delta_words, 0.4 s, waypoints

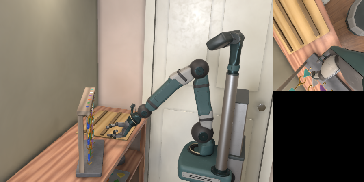R -131 708 1523, -99 13 -1, 13 98 16, 21, tips 15 22 124, 15 72 126, 6 44 74. Base. Camera 798, 1 30 96, 100 -3 0

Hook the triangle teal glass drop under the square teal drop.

R right 25 up 10 away 20 tipnear 1 cw 3 tipright 6 open 46t500467499i500532499m500499499 B500500500
